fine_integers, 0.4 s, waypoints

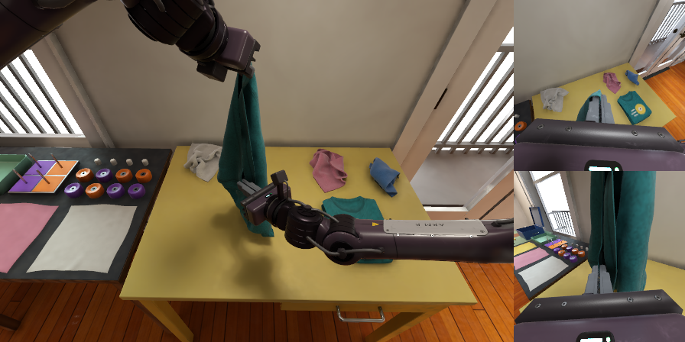R 554 34 1060, 75 60 -27, 63 -78 0, 2. L 596 20 1338, 66 -39 -64, -51 -86 0, 2. Base. Head 0 45. Camera 138 0 1533, 70 0 -71, 0 -100 0
55418,3422,105957,-20961,-7338,-15957,190,59643,2008,133845,25660,-7083,11975,193,0,0,0,-4,7863

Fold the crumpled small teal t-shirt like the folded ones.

55537,2937,106391,-20935,-7565,-15805,208,59584,2260,133825,25603,-7310,11861,0,-7,1,0,-4,7865
